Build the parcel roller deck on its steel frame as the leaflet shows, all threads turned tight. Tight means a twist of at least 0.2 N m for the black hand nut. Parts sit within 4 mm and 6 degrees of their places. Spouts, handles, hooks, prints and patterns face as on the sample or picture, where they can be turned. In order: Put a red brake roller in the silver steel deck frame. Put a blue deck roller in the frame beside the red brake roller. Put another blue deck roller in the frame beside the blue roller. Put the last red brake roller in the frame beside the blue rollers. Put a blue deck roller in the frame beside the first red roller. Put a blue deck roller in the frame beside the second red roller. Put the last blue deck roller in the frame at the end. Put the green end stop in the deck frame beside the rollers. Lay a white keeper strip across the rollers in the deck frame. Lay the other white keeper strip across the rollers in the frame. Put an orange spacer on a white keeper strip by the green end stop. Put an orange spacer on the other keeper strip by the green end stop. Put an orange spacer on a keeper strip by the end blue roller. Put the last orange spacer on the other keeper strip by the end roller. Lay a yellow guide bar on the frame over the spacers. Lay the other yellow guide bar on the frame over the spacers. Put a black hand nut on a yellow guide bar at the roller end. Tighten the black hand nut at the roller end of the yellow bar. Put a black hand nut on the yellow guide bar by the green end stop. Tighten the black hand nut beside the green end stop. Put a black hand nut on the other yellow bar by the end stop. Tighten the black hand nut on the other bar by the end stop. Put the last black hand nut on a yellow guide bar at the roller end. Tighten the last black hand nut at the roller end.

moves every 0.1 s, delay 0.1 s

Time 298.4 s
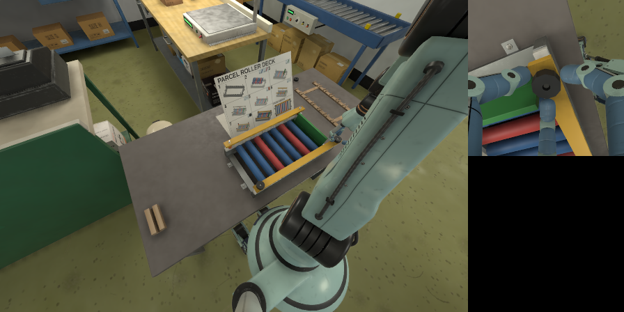C560 R610632348501600500463501407039t500473646i524513646m477515646e563514301 E469560

R500501500
R500501500500488500500
R500501500500467500500
R500500500500453500500
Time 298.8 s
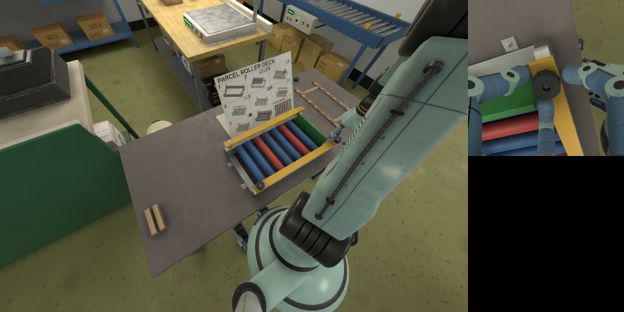C560 R610632348501600500486500401039t500473646i524513646m476514646e563514301 E469560

R500500500500448500500
R500500500500448500500
R500500500500448500500
R500500500500448500500
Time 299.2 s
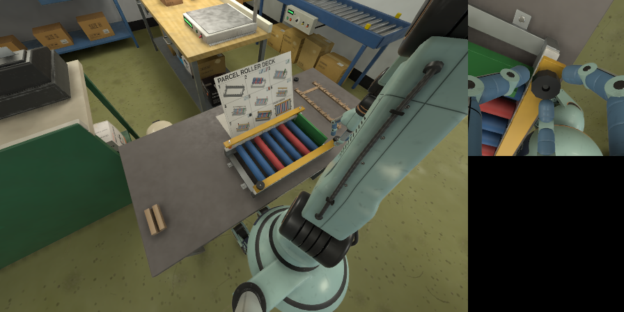C560 R610632348501600500560500420039t500473646i524513646m476514646e563514301 E469560

R500500500500448500500
R500500500500448500500
R500500500500447500500
R500500500500460500500
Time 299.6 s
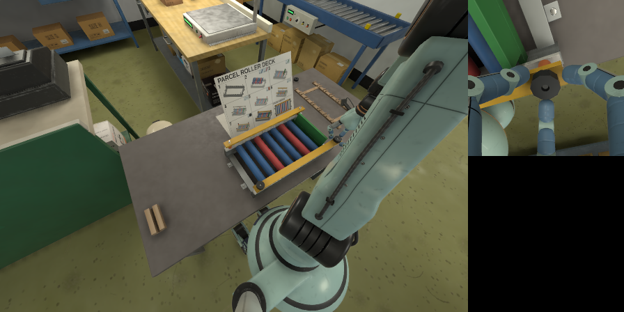C560 R610632348501600501599499487039t500473646i524513646m476514646e563514301 E469560

R500500500500481500500
hold
hold
hold
hold
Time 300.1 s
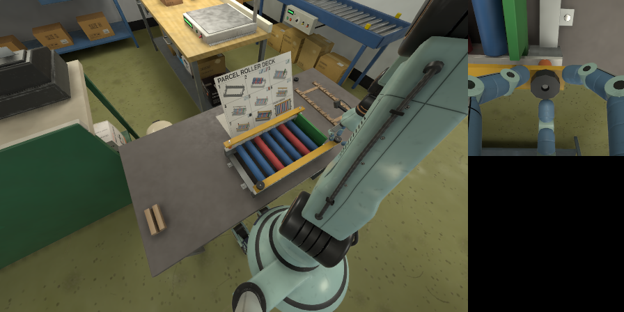C560 R610632348501600501600499504039t500473646i524513646m476514646e563514301 E469560

R500501500
hold
R500501500
hold
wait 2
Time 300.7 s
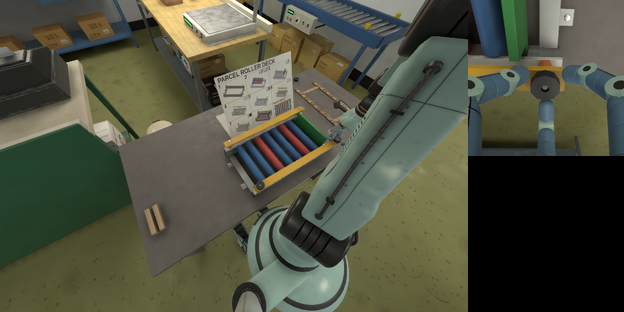C560 R610632348501600501600499504039t500473646i524513646m476514646e563514301 E469560

Rt500504500i497498500m504497500
hold
Ri496498500
Rt500504500i496498500m504498500
Rm504498500
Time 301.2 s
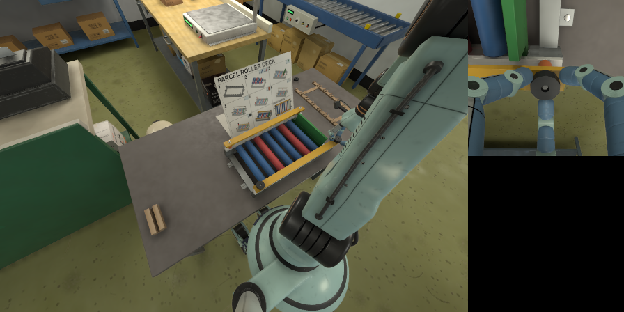C560 R610632348501600501600499504031t500477646i520511646m480512647e563514301 E469560

Rt500499500i496498500m502499500
R500500500500499500500t500498500i496498500m500500499
Rt500501500i500501500m501499499
Rt500513495i486492493m516491492
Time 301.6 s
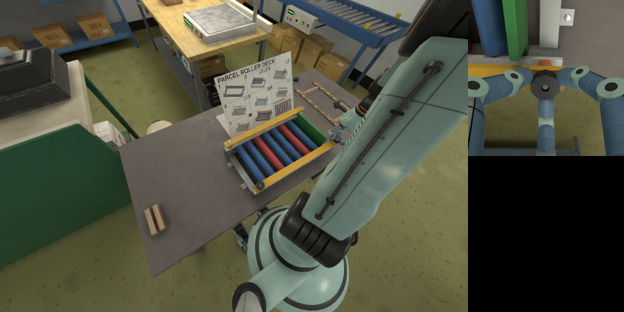C560 R610632348501600501600499505029t500476646i518510647m480511647e563514301 E469560

Rt500521491i477487485m526485485
R500500500500508500500t500517492i480488487m523487487
R500500500500521500500t500519491i476486485m525486485
R500500501500530500500t500522488i472485481m528484481
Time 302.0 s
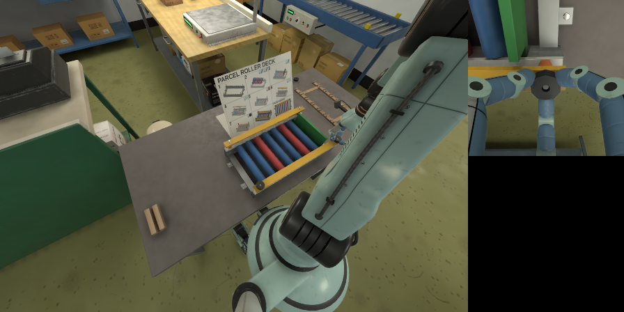C560 R610632348501600500599499484024t500479646i519507646m485512646e563514301 E469560

R500500501500532500500t500525486i467485477m529480478
R501499501500533500500t500528484i464486474m531476474
R500499500500533500500t500524487i466491478m526475478
R500499500500533500500t500526485i463492475m527471474
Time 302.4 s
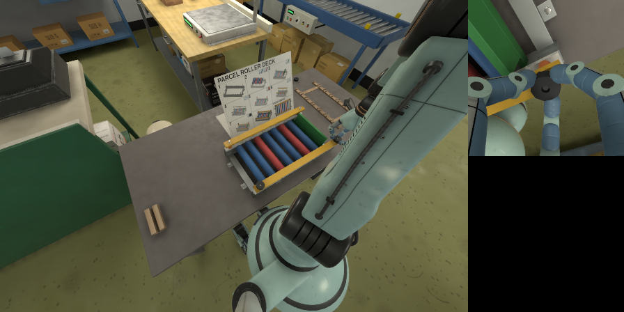C560 R610633348501600500579500439023t500481645i520500645m490517645e563514301 E469560

R501499500500533500500t500529482i458493470m527467470
R501499500500528500500i458495471m525465470
R501499500500520499500t501529482i457497471m524464470
R501498500500514499500t501528482i457499472m524462470
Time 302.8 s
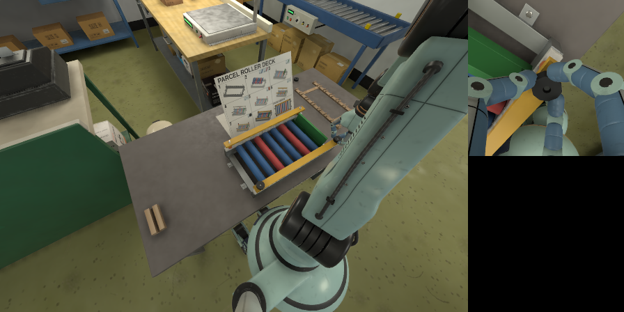C560 R610633348500600500554500416023t500481645i519499644m492518644e563514301 E469560

R500500500500498500500t501528482i457500472m523461469
Rt501528482i457501472m523460469
Rt501528482i456502472m523459469
Rt501528482m523459468
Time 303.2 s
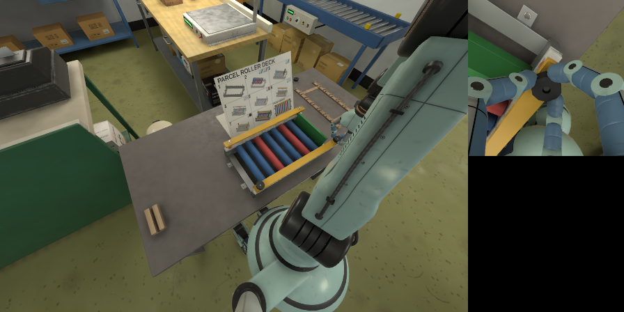C560 R610633348500600500556500417022t500482645i519500644m490517645e563515301 E469560

Rt502528482i456503471m522458467
R500500499500499500500t502528482i456504471m522457467
R500500499500492500500t502528482i455505472m521456467
R500500499500487500500t501522487i461499475m524464471
R499500499500490500500t501508497i488498495m511488494
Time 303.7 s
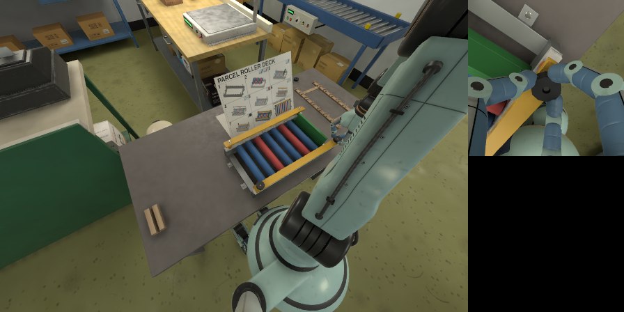C560 R610633348501600500563500423022t500481645i518501644m488516645e563515301 E469560

R499500499t500499500i502499500m502502500
Rt500497500i504500500m500503500
Rt500496500i504502500m498503500
Rt500492500i506508500m490502500
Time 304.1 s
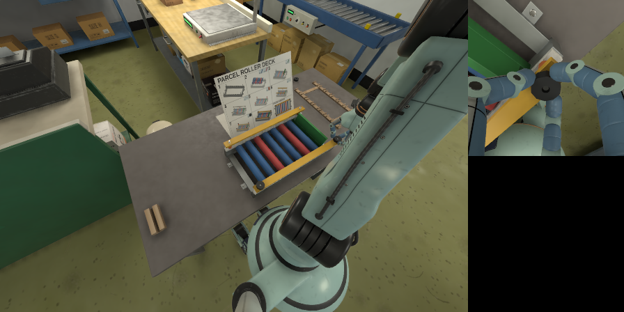C560 R610633348501600500568500427029t500478645i522502645m487519646e563514301 E469560

Rt500493501i506512501m488498500
Rt500496501i503510502m490497501
Ri500506501m495496501
Rm498498501
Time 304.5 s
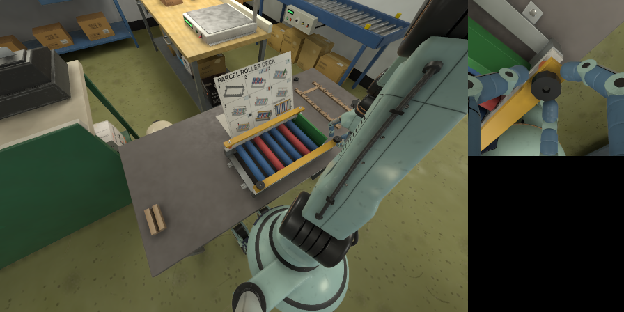C560 R610633348501600500568500427042t500471646i527512646m477517646e563514301 E469560

Ri499501500
Rm499499500
hold
R500499500
R500491500
R498483501500499500500
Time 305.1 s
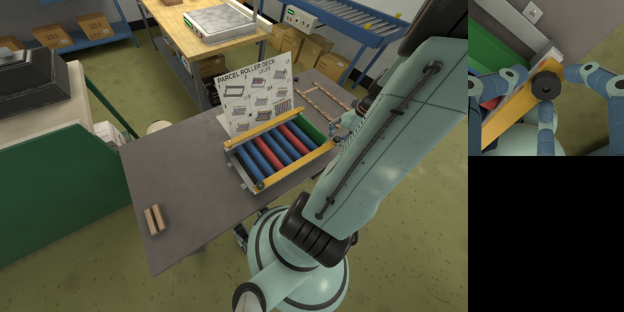C560 R610630348501600500568500427042t500471646i526514646m475514647e562514300 E469560

R488478508500497500500
R477478516500494500500
R467485522500490501500
R461493526500488501500
